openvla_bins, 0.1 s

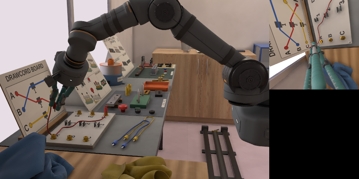R -268 50 1050, -42 67 61, 90 20 39, 15. Base. Camera 457, 0 -97 -25

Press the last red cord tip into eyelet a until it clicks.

133 117 125 128 128 128 0 128 128 128
